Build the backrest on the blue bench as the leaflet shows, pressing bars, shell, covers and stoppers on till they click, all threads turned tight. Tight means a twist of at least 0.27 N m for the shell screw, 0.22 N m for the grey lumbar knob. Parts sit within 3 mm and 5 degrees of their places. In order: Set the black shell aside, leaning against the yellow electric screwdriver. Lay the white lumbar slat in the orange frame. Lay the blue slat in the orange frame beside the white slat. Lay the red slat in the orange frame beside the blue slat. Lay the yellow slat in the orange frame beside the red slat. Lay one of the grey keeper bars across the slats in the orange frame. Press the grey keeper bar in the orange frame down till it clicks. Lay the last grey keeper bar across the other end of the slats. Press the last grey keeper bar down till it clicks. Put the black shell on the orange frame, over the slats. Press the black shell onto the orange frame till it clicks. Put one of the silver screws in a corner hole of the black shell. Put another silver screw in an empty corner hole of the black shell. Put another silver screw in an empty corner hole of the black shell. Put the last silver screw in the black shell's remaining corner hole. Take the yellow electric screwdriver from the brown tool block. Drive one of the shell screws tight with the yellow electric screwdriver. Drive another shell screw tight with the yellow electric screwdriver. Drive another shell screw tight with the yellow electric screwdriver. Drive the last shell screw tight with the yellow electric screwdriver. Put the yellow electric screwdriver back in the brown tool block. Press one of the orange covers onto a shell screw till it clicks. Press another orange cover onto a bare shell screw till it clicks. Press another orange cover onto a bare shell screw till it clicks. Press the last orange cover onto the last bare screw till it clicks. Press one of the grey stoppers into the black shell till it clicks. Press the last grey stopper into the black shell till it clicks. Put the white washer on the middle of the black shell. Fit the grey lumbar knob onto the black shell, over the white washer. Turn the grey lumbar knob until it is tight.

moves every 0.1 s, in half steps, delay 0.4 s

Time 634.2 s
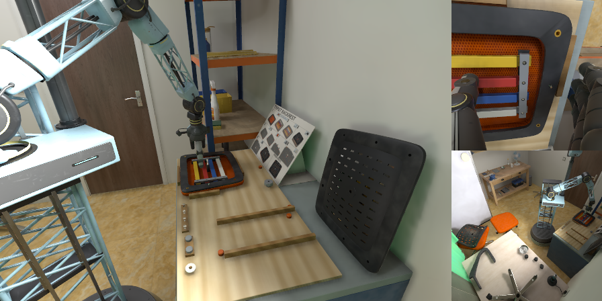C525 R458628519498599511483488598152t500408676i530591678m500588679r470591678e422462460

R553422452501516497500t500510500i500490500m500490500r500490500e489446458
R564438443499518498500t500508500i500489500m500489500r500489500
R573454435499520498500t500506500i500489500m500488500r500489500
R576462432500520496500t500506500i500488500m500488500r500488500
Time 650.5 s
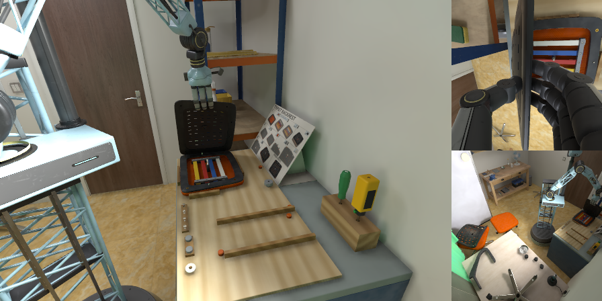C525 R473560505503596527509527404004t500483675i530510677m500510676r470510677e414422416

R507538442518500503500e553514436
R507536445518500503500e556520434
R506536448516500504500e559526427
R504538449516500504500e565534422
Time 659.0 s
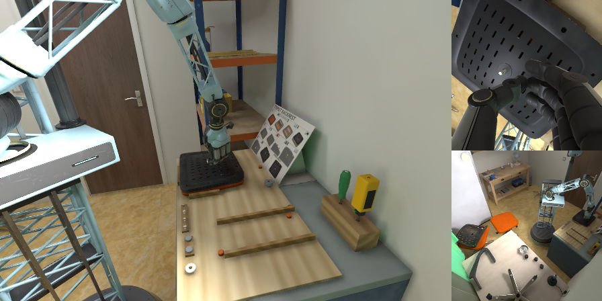C525 R482615481490595530564529429000t500490676i530506677m500510679r470509677e450450415

R501496521
hold
Rm500497499
R497500499
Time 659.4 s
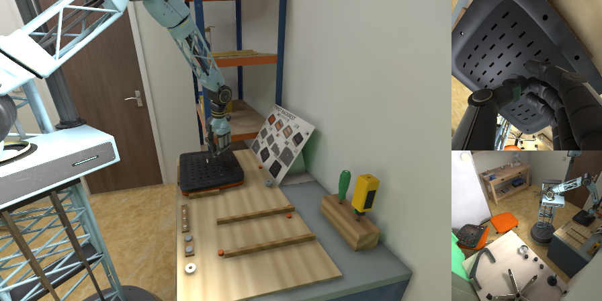C525 R483613495489599511579516441000t500490676i530506677m500510679r470509677e442454433

hold
hold
R500508500500498500500
R498524501
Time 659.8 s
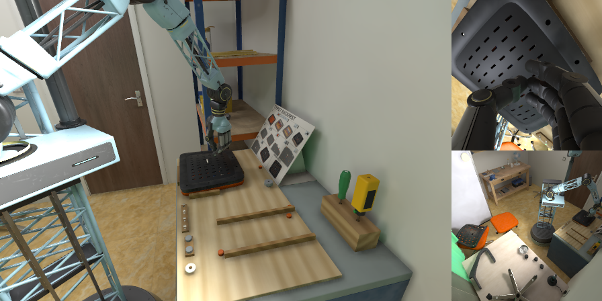C525 R483612497489599507581513443000t500490676i530506677m500510679r470509677e441455436

R498536501
R498538501t500502499
R500532500
R499526498
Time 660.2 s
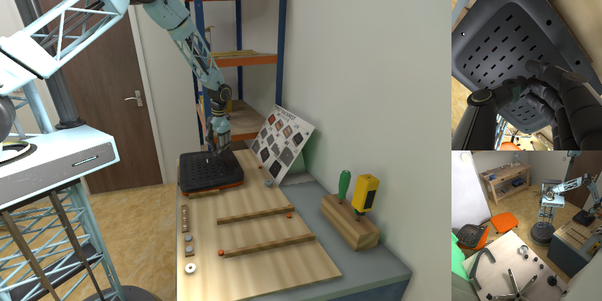C525 R483613497489599507581513443000t500490676i530506677m500510679r470509677e441456436

R500518500
R500512500
R500510500
R499510498
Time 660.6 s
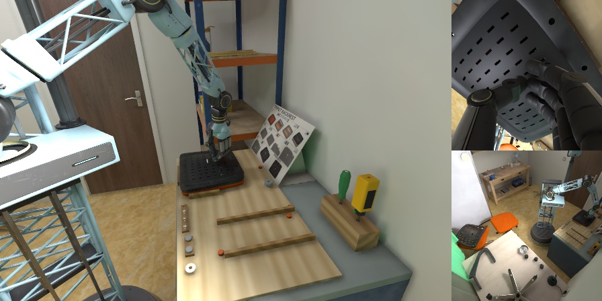C525 R483621498488599507582514444000t500490676i530506677m500510679r470509677e443461438

R497514499m500498499
R497516499m500499500
R497520499501500502500
R496522500t500502498r500500501
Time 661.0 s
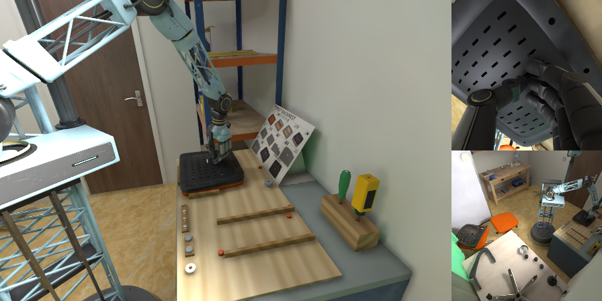C525 R483623498489599507582513444000t500490676i530506677m500509678r470509677e444463439

R496522500m500500501
Rt500505498i500498500m500499501r500500501
R495512503t500511496i500496499m500496500r500498500
R495498503t500515494i500494498m500494499r500496499
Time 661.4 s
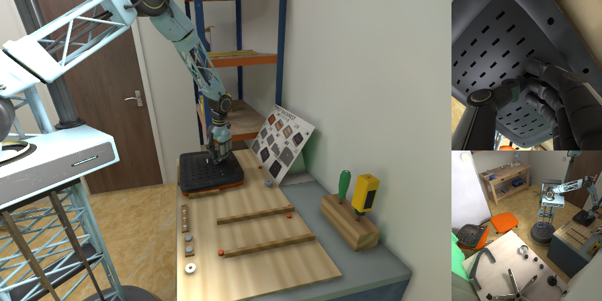C525 R483624497489599508582513444000t500489676i530506677m500508677r470509677e445463439

R495482503t500512495i500498498m500496499r500498499
R497470502t500501498i500506500m500501499r500504500
R499458498t500491501i500514502m500506500r500511502
R499456498t500488501i500515502m500508500r500512502
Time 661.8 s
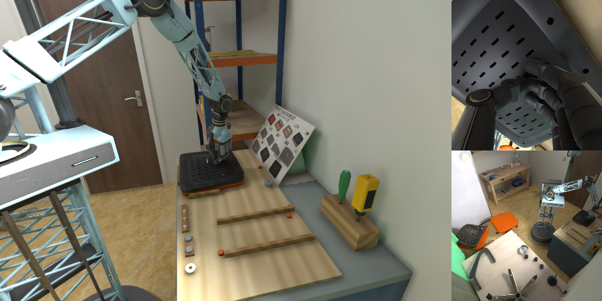C525 R483624497489599507582514444000t500490675i530503677m500508677r470507676e445463439

R500466500i500511502m500506501
Rt500494501r500504501
R500496500m500501500
Ri500501500
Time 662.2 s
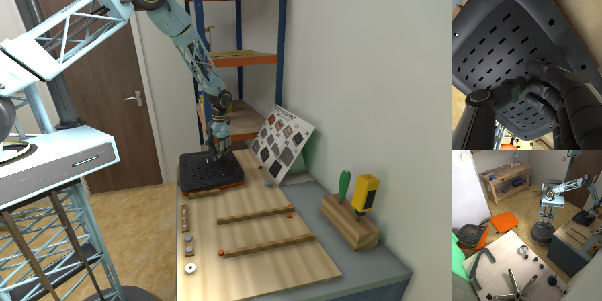C525 R483619498488599508582514444000t500490675i530507676m500511677r470509676e443460438

hold
Rt500499500i500502500m500501500r500501500
Rt500488505i500519505m500513504r500519505
Rt500463508i500556505m500537507r500556505
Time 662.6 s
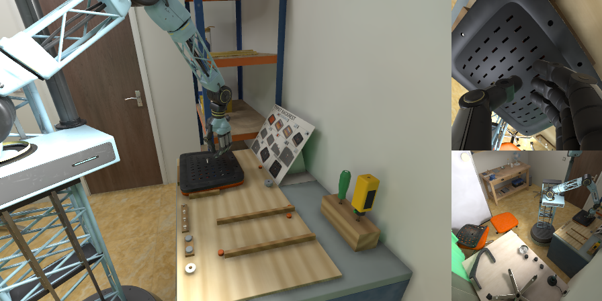C525 R483614498488599508582514444014t500480676i530517678m500517678r470517678e442457436

R499498498t500444504i500587490m500559503r500587490
Rt500437496i500580480m500559496r500585477
Rt500455493i500556474m500541493r500557474
Rt500474493i500527483r500526483
Rt500488495i500514489
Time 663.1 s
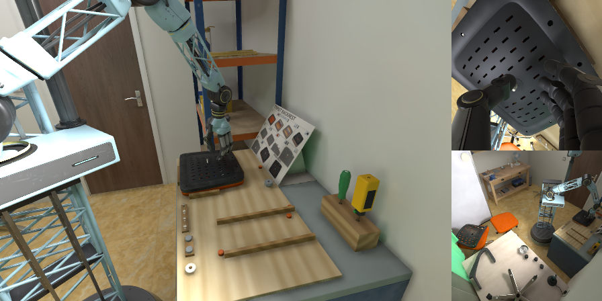C525 R483614498488599508582514444053t500462682i530550685m500539684r470550685e442457436

Rt500495498
R499500498t500500499m500499500r500507494
R496502493500498500500t500505500m500495500
R494502485499496498500t500508500m500492500
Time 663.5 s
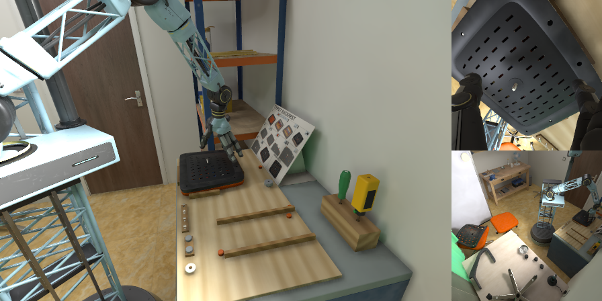C525 R483614498488599508582514444152t500411678i530620660m500589679r470618663e442457436

R489502478501496497500t500510499m500490499
R488502477501496497500t500510499m500490499
R488504472500494500500t500509499m500490499
R490504471500492500500t500507500m500490500
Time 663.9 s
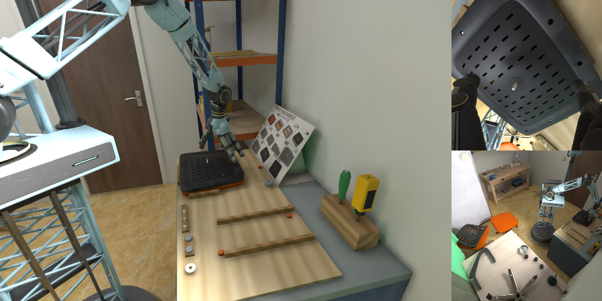C525 R482614497488599508582514444152t500410677i530624657m500588679r470622660e442457436

R488506468499492498500t500506500m500489500
R486504469501492497500t500506500m500489500
R483506468501490497500t500507500m500488500
R486506464501490497500t500508499m500488500
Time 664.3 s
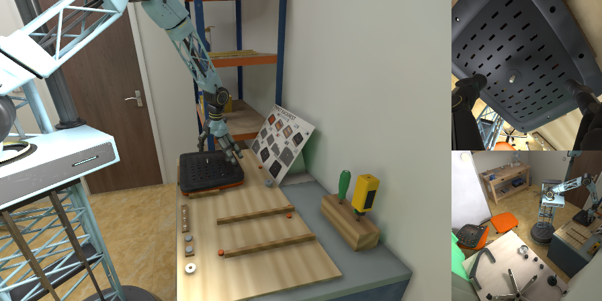C525 R480615492489599507584513448127t500423676i530624657m500573678r470625657e441454434

R486506464499490498500t500508499m500488500
R484504465499490498500t500508500m500488500
R484504465500488496500t500508500m500488495
R486506464500488496500t500509500m500488489
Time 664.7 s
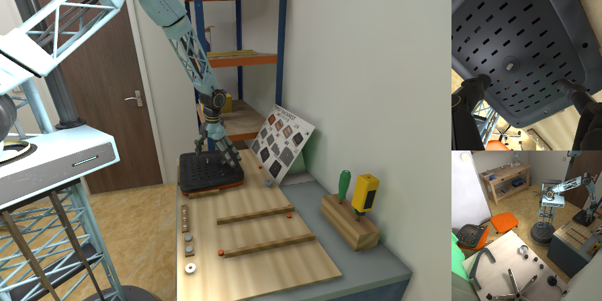C525 R477616486491599507588512454107t500430676i530624657m500560678r470625657e441452432

R486506464500488496500t500510500m500489485
R484506465499488498500t500510500m500490487
R484506465499488498500t500510499m500490492
R484504465499488498500t500510494m500490496
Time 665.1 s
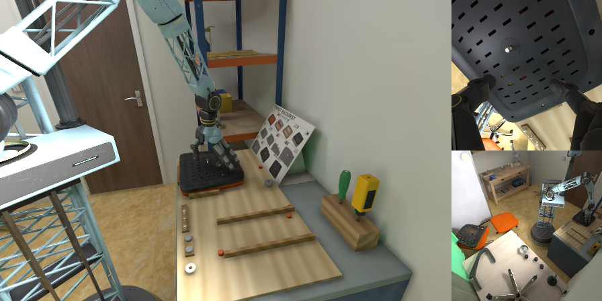C525 R474617479493600506591509461083t500438676i530624657m500545675r470625657e441450429

R487504466500488496500t500511489m500491499
R485506467500488496500t500511485m500495500
R484506465498486497500t500511486m500495500
R484506465499486498500t500510491m500496500
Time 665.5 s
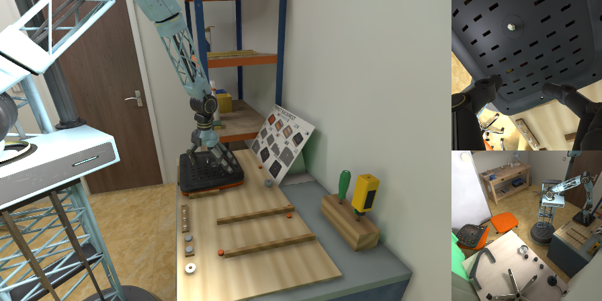C525 R471619472494600505595508469059t500449675i530624657m500531661r470625657e441448427

R484506465499488498500t500508496
R485506467500488496500t500506500m500498500
R485506467500486496500t500506501
R485504467498486497500t500507501
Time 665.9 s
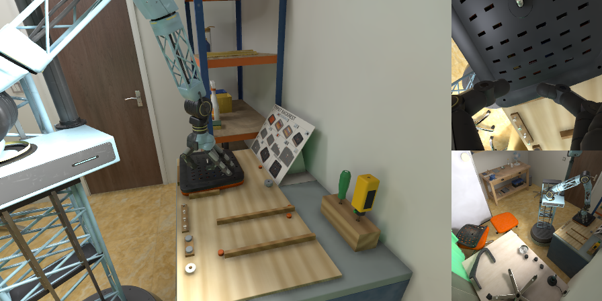C525 R468620466496600505597505476039t500462662i530624657m500525660r470625657e440446425

R486504464499488498500t500505500
R484506465499488498500t500501500
R484506465499488498500t500501499i500499502m500496499r500499501
R484506465498488497500t500501500i500501500m500499500r500500499
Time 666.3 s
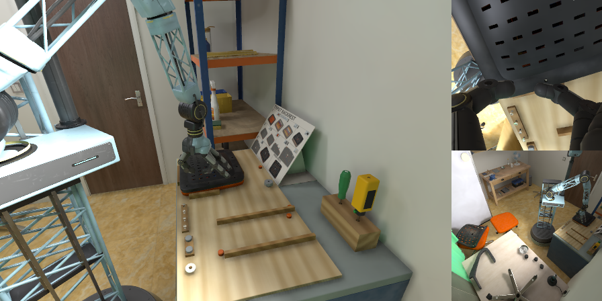C525 R465621459498600504599503486028t500471658i530624657m500521660r470625657e439444424

R485506467498488497500t500501499i500500501m500498499r500499500
R484506465498488497500t500502500m500502500r500501499
R486506464499488498500r500505496
R486506464499490498500r500505496
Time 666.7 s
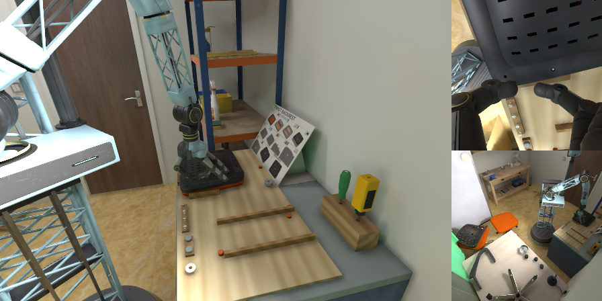C525 R461622451499600503600501496022t500475658i530625657m500520660r470624657e439443422

R486504464498490497500i500501499
R483504468498490497500
R485504467499490498500
R487506466499490498500
